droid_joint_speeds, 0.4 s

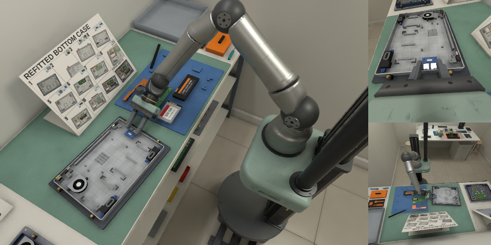R joints 11 48 20 104 70 44 39, 574 223 35, 11 83 -55, 99 -12 1, 39. Torso joints 519. Base. Camera 133 640 891, 27 -51 -82, -88 -47 1

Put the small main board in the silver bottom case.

[0.06, -0.17, -0.07, -0.01, -0.16, 0.18, 0.17, 0.34, 0.000, 0.000, 0.000, 0.000]
